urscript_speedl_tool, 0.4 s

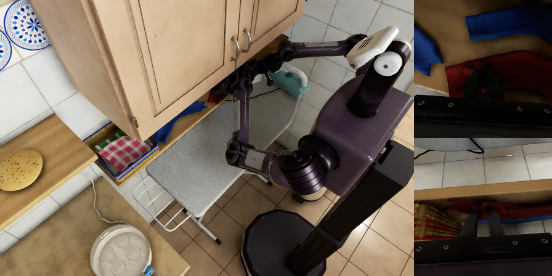R 165 991 1111, -53 70 48, -68 0 -74, 17. L 36 989 983, -52 79 32, 53 0 85, 13. Base. Camera 2140, -1 81 58, 100 2 0

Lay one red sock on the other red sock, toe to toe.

speedl(in_tool([0.000, -0.009, 0.000, 0.00, 0.01, 0.00]), a=5) # right
rq_move(195) # right
speedl(in_tool([0.001, -0.009, -0.001, 0.00, 0.00, 0.00]), a=5) # left
rq_move(194) # left
set_base([0.000, 0.000, 0.000])
